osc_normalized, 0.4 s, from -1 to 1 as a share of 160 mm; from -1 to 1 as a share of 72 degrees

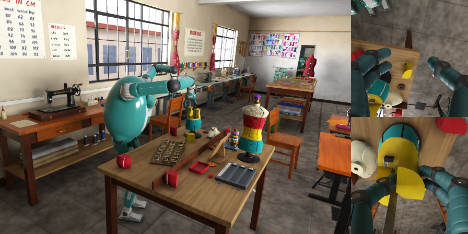R 470 52 1027, 4 19 -98, -97 24 0, 31, tips 0 -25 145, 12 21 146, -12 26 147. L 288 331 1072, 0 0 -100, 31 95 0, 55, tips 0 37 146, 12 -35 147, -12 -35 147. Base. Camera 534 -1878 1492, -9 96 -27, 99 11 5

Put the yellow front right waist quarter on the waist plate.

[0.020, 0.002, -0.045, 0.007, 0.001, 0.000, 0.75, 0.000, 0.000, 0.000, 0.000, 0.000, 0.000, 0.000, 0.000, 0.000, 0.000, 0.000, 0.000, 0.000, 0.000, 0.000, 0.13, 0.000, 0.000, 0.000, 0.000, 0.000, 0.000, 0.000, 0.000, 0.000, 0.000, 0.000, 0.000]
